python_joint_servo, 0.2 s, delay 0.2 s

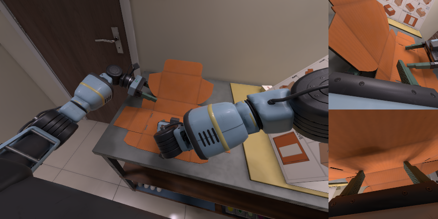R joints 126 -3 -123 102 41 -77 124, 530 45 838, 77 0 -64, 0 100 0, 99. L joints 85 29 -41 55 112 -79 108, 647 166 891, 5 -91 -41, -99 -10 10, 73. Torso joints 385. Base. Head 13 47. Camera 198 18 1287, 66 16 -73, 23 -97 0
right.servo_j([2.203, -0.052, -2.150, 1.785, 0.708, -1.346, 2.167])
right.gripper.move(0.099)
left.servo_j([1.480, 0.498, -0.711, 0.959, 1.960, -1.383, 1.877])
left.gripper.move(0.073)
torso.move(0.385)
base.move(0.000, 0.000, 0.000)
head.move(0.232, 0.821)

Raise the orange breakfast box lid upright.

right.servo_j([2.184, -0.053, -2.161, 1.766, 0.724, -1.320, 2.151])
left.servo_j([1.387, 0.575, -0.656, 1.170, 2.042, -1.445, 1.910])
left.gripper.move(0.057)
